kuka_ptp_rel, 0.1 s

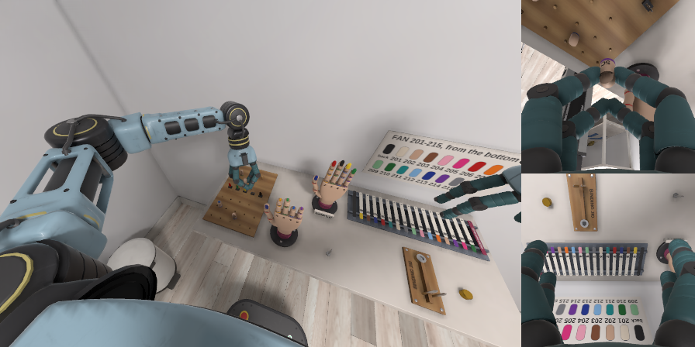R joints 113 72 -93 109 103 -106 -51, 419 -329 316, 0 0 -100, 0 100 0, 112, tips 19 -66 131, 19 66 131, -19 66 131, -19 -66 131. L joints 87 50 -92 96 -74 88 -5, 450 186 165, -24 -20 -95, 64 -77 0, 6, tips 19 10 129, 19 -12 130, -19 -4 130, -19 5 130. Torso joints 720. Base. Camera 128 25 617, 63 22 -75, 33 -94 0

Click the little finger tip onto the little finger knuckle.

L: PTP_REL {A1 0.79, A2 0.72, A3 0.18, A4 2.58, A5 -0.21, A6 -2.47, A7 8.84}
L: GRIP(0.0)
